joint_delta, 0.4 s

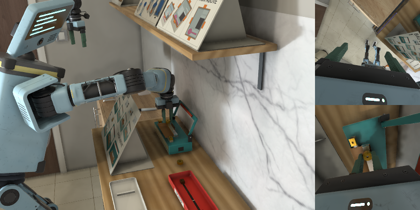R joints 122 30 -120 61 -70 72 143, 629 -295 92, 0 1 -100, 89 -46 -1, 24. L joints 147 35 -85 87 -61 114 -120, 451 192 455, 0 0 -100, 0 -100 0, 110. Torso joints 440. Base. Camera -401 -1426 799, 60 70 -38, 74 -67 -5

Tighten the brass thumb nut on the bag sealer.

R499500502500498501481515 B500500500
